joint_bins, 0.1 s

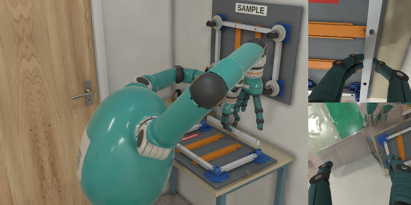R joints -4 140 51 101 139 -95 -46, 366 -243 1191, 0 0 -100, 0 100 0, 126, tips 0 -75 146, 12 74 147, -12 74 147. L joints 86 66 -65 94 -90 88 68, 516 249 887, -3 -2 -100, 94 35 -4, 14, tips 0 35 145, 12 4 144, -12 4 143. Torso joints 445. Base. Camera -162 -1238 1691, 18 91 -38, 98 -20 -3

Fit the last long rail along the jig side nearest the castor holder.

128 128 128 128 128 128 128 255 128 128 128 128 128 128 128 128 128 127 129 128 130 127 127 129 0 128 128 128 128 128 128 128 128 128 128 128 128 128
